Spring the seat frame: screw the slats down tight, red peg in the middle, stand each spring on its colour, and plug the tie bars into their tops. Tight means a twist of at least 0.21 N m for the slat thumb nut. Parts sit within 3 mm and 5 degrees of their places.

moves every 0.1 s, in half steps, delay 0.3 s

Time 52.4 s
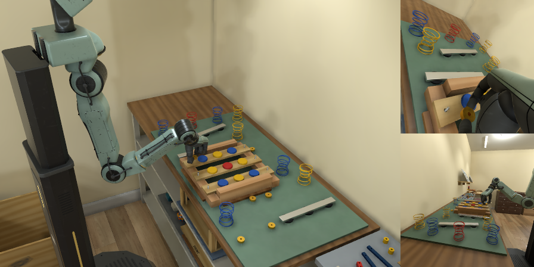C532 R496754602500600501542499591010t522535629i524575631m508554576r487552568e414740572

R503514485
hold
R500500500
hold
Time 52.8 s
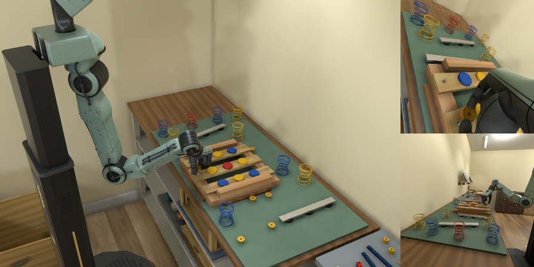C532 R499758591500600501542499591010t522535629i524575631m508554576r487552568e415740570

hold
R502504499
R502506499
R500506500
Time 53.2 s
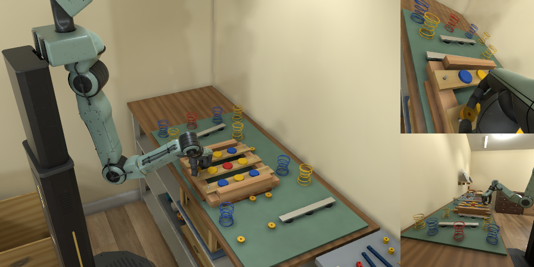C532 R499759591500600500542500591010t522535629i524575631m508554576r487552568e415740570

R500508500
R500508500
R500508500
R500510500
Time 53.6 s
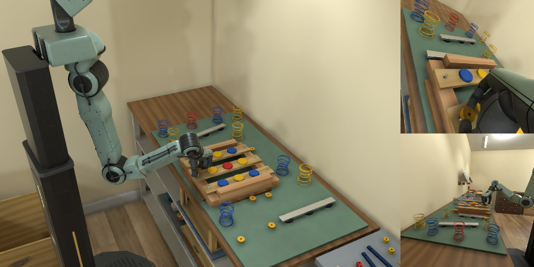C532 R500760591500600500542500591010t522535629i524575631m508554576r487552568e415740570

R500510500
R500508500
R500506500
hold
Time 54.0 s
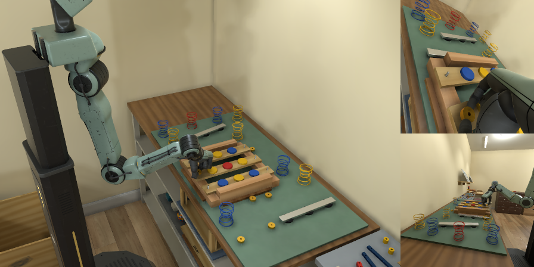C532 R500762591500600500542500591010t522535629i524575631m508554576r487552568e414740571

hold
Rt500502499i501496498
Rt500499500i500499500
Ri500501500
R497502500500498500500t500499500
R481502495500490500500t500499500i500501500
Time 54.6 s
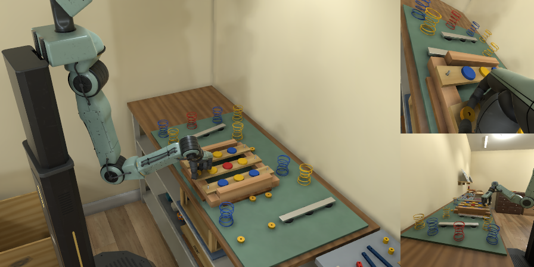C532 R499763591500600500542500591011t523534629i524576631m508554576r487552568e413740571

R469502489500482500500t500498500i500501500
R504502482498478501500t500496500i500502499
R544500481498476501500t500497500
R550500502500478500500t500499500i500498498
R524500527501480502500i500496498
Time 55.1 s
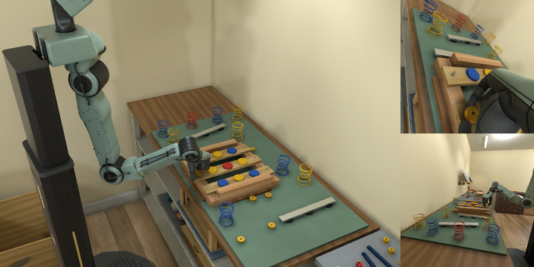C532 R496763590500600500533500594016t523532629i523581632m508554576r487552568e415740570

R477498533500486500500i500500499m500499503r500499503
R442498520i500501500m500499507r500498507
R449500489r500497507
R481500469m500499506r500499505
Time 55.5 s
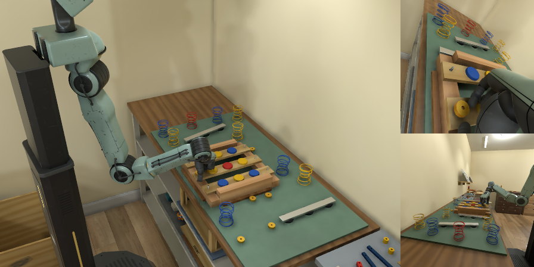C532 R503763592500600500518500598017t523531629i523580630m508554576r487552568e422739570

R528502468m500499505r500499504
R561502483m500500505r500500504
R550500509
R518500529i500496500m500500502
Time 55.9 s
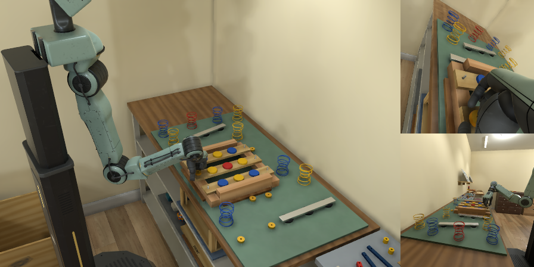C532 R495763589501600500517500599017t523531629i523582630m508553584r487549575e419739569

R473498531
R442498517m500500501
R451500490m500500501r500500501
R481500469t501503499
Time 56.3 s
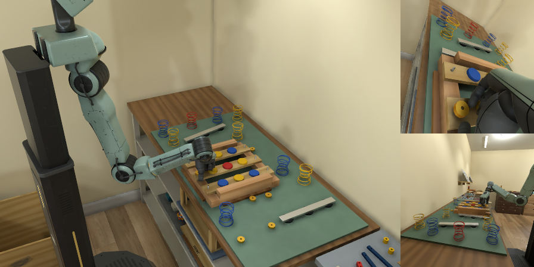C532 R503763592500600500517500599017t523531629i523581631m508552588r487549579e422739570

R527500469t500501500
R558502483
R550500509i500498499
R520500530
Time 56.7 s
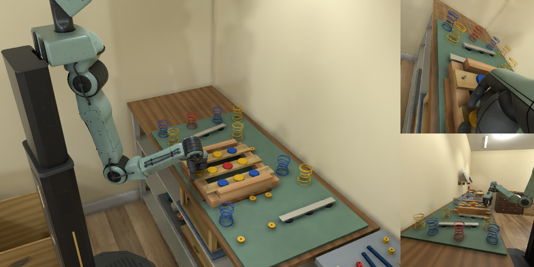C532 R496763589501600500517500599017t522531629i523581631m508552589r487549580e419739569

R473500531
R442498517
R450498491
R482500471
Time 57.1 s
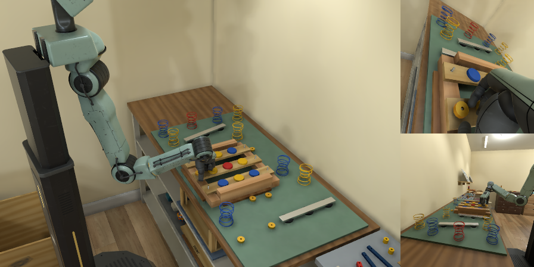C532 R503763592500600500517500599017t522531629i523581630m508552589r487549580e422739570

R527502469
R558502483
R550500509
R518500529i500496499
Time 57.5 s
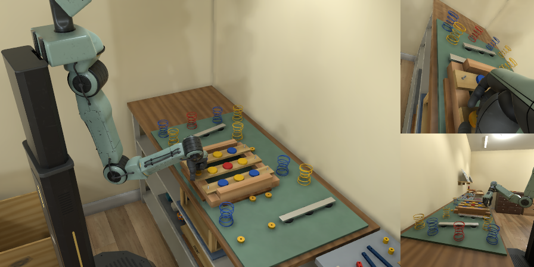C532 R496763589501600500517500599017t522531629i523582630m508552589r487549580e419739569

R473500531i500499500
R442498517
R450498491
R482502471
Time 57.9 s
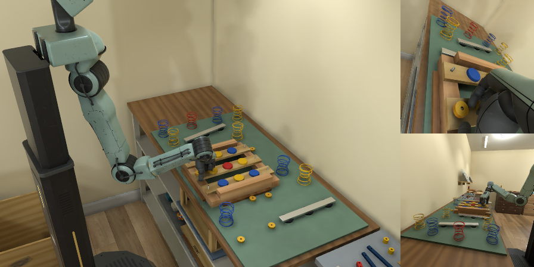C532 R503763592500600500517500599017t522531629i523581630m508552589r487549580e422739570

R527502469
R558500483
R550500509
R519500531i500496499
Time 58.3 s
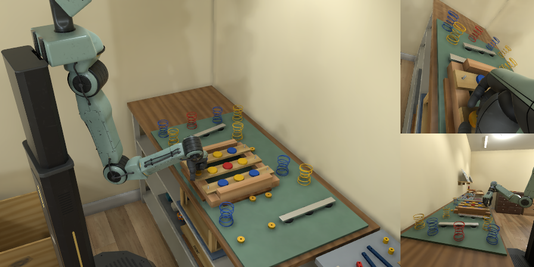C532 R496763589501600500517500599017t522531629i523581630m508552589r487549580e419739569

R473498531
R442498517
R450500491i500501500
R481502469t502503499
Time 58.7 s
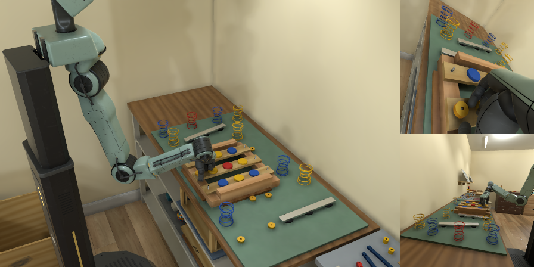C532 R503763592500600500517500599017t522531629i523581631m508552589r487549580e422739570

R527502469
R558500483
R550500509i500498500
R519500531i500496499
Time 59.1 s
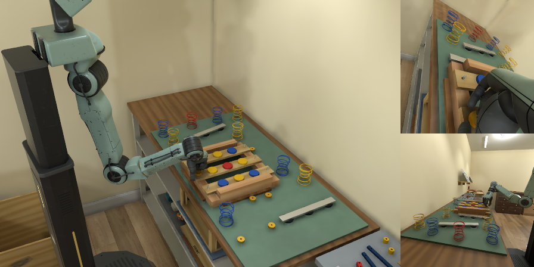C532 R496763589501600500517500599017t522531629i523582631m508552589r487549580e419739569

R472498532
R439498517
R450500491
R482500471
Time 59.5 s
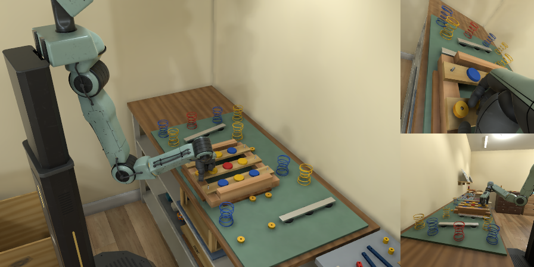C532 R503763592500600500517500599017t522531629i523582631m508552589r487549580e422739570

R528502468
R559502482
R550500509i500498500
R518500529i500496499
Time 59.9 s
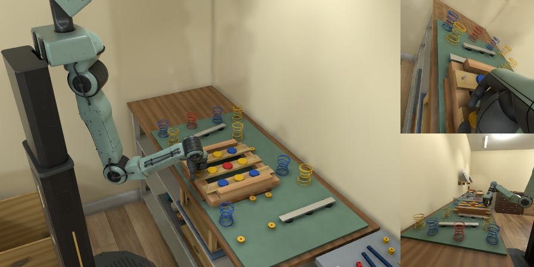C532 R496763589501600500517500599017t522531629i523581630m508552589r487549580e419739569

R470498530i500499500
R441498518
R450500491
R482500471
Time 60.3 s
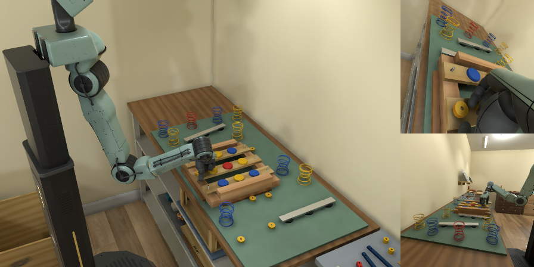C532 R503763592500600500517500599016t522531629i523581630m508552589r487549580e422739570

R530502470
R559502482
R549500508
R518500529
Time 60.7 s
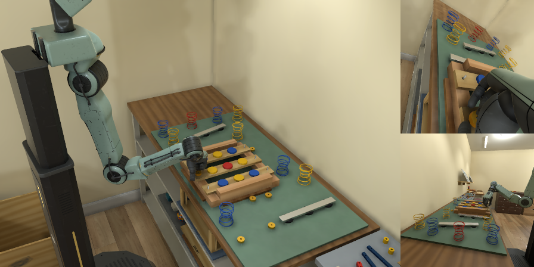C532 R496763589501600500517500599017t522531629i523581631m508552589r487549580e419739569

R473498531
R441498518
R451500492
R482500471
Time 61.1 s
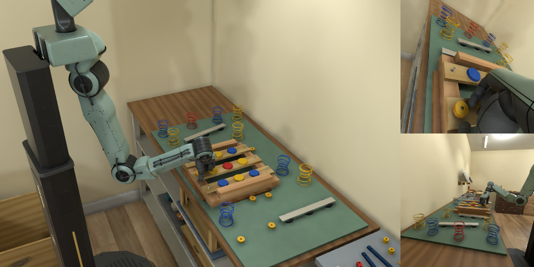C532 R503763592500600500517500599017t522531629i523581631m508552589r487549580e422739570

R528500468
R558502483
R550500509
R518500529
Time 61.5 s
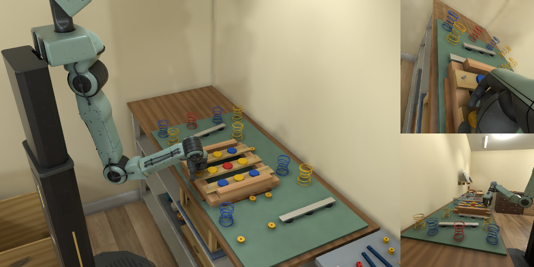C532 R496763589501600500517500599017t522531629i523582631m508552589r487549580e419739569

R473500531
R442498517
R450498491
R481500472
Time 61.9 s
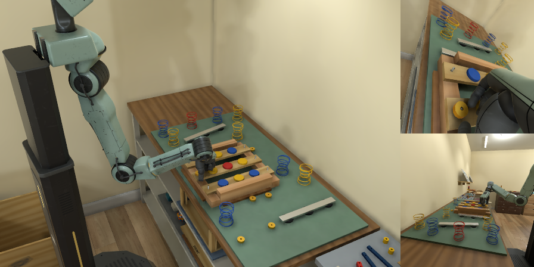C532 R503763592500600500517500599017t522531629i523581631m508552589r487549580e422739570

R528502471
R558502480
R546500487
R518500494
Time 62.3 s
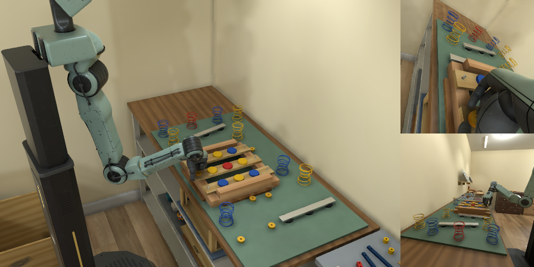C532 R495763589501600500517500599017t522531629i523581631m508552589r487549580e419739569

hold
hold
hold
hold
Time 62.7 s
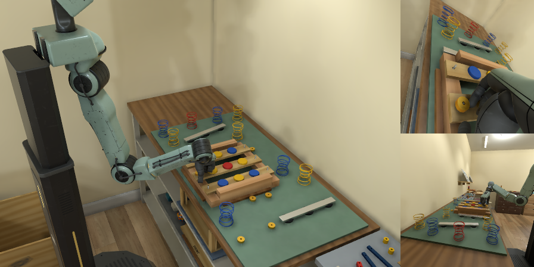C532 R503763587500600500517500599017t522531629i523581631m508552589r487549580e425738569

R505500519
R499500538
R470500533
R444500516
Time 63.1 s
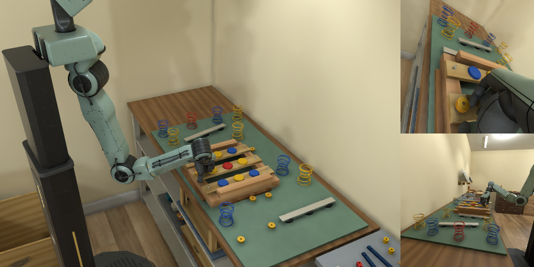C532 R503763588500600500517500599017t522531629i523581631m508552589r487549580e425738569

R451500490
R480500470
R525500470
R559500485
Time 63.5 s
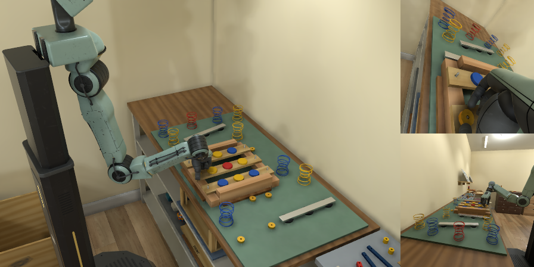C532 R496763593500600500517500599017t522530629i523581631m508552589r487549580e417740570

R552500508
R519500528
R473498531
R441498518
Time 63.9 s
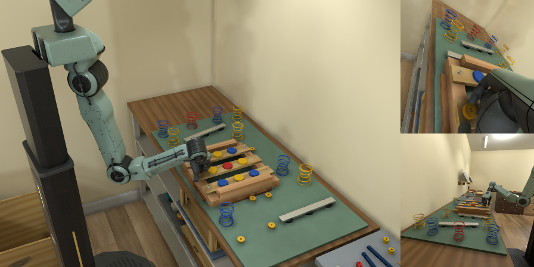C532 R502763589500600500516500599017t522531629i523583631m508552589r487549580e424738569

R450500491
R482502471
R528502468
R558500483
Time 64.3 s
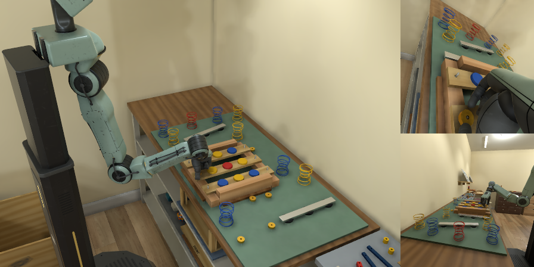C532 R496763593500600500517500599017t522530629i523581631m508552589r487549580e417740570

R550500509
R518500529
R473498531
R442498517
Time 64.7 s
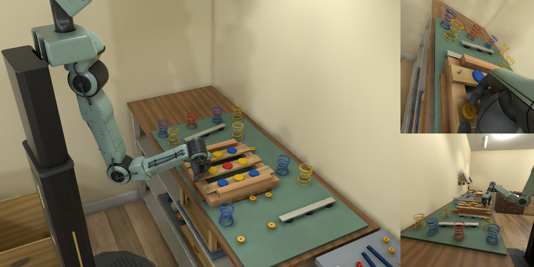C532 R502763589500600500516500599017t522531629i523583631m508552589r487549580e424738569

R450500491
R482500471
R528500468
R558502483
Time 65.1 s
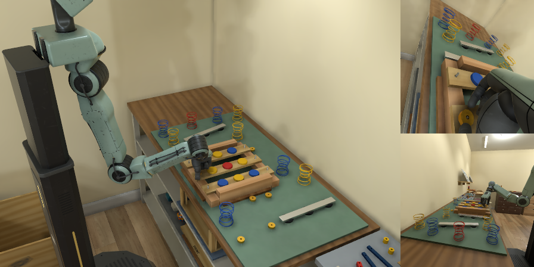C532 R496763593500600500517500599017t522530629i523581631m508552589r487549580e417740570

R550502509
R518500529
R473498531
R442498517
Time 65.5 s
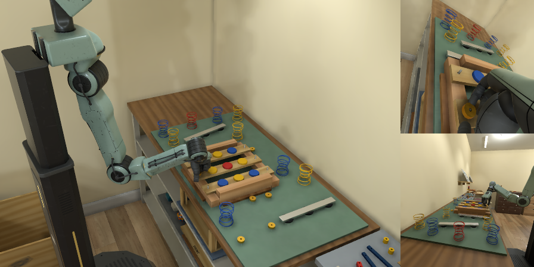C532 R502763589500600500516500599017t522531629i523583631m508552589r487549580e424738569

R451500490
R482502471
R527502469
R558500483
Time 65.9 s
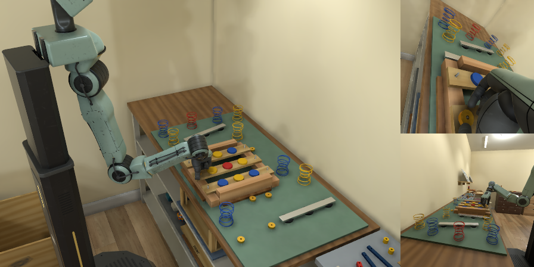C532 R496763593500600500517500599017t522530629i523581631m508552589r487549580e417740570

R550500509
R520500530
R473498531
R442498517
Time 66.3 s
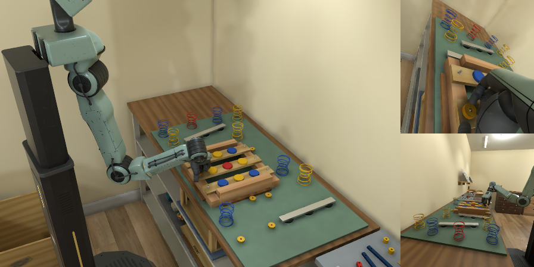C532 R502763589500600500516500599017t522531629i523583631m508552589r487549580e424738569

R450500491
R481502472
R527502469
R558500483
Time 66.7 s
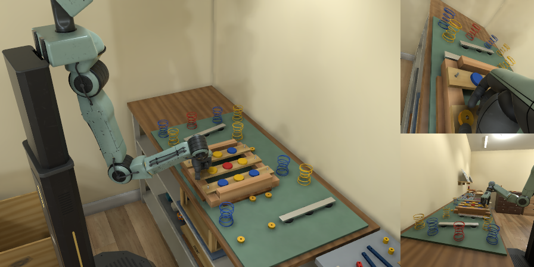C532 R496763593500600500517500599017t522530629i523581631m508552589r487549580e417740570

R550500509
R518500529
R473498531
R442498517
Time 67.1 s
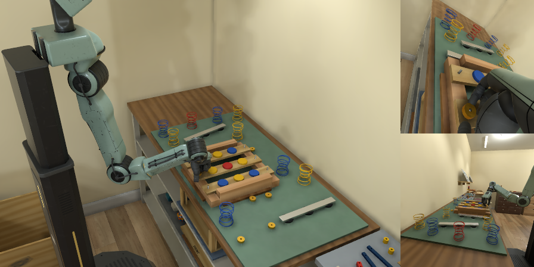C532 R502763589500600500516500599017t522531629i523583631m508552589r487549580e424738569

R450500491
R481502472
R527502469
R558500483
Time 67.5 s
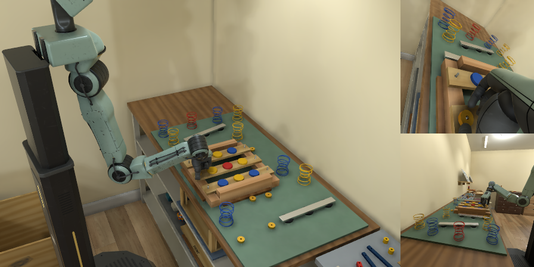C532 R496763593500600500517500599017t522530629i523581631m508552589r487549580e417740570

R550500509
R519500531
R473498531
R442498517
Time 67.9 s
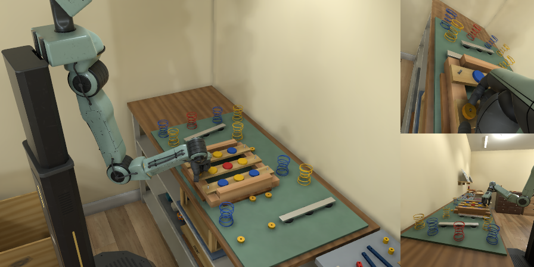C532 R502763589500600500516500599017t522531629i523583631m508552589r487549580e424738569

R450500491
R481502472
R527502469
R558500483
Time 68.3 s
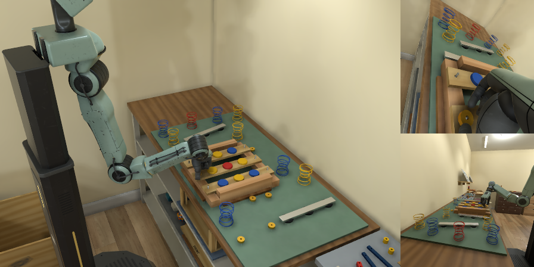C532 R496763593500600500517500599017t522530629i523581631m508552589r487549580e417740570

R550500509
R520500530
R473498531
R441498518
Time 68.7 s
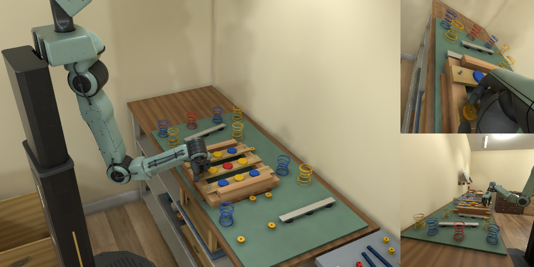C532 R502763589500600500516500599017t522531629i523583631m508552589r487549580e424738569

R448500492
R480500470
R527502469
R558502483
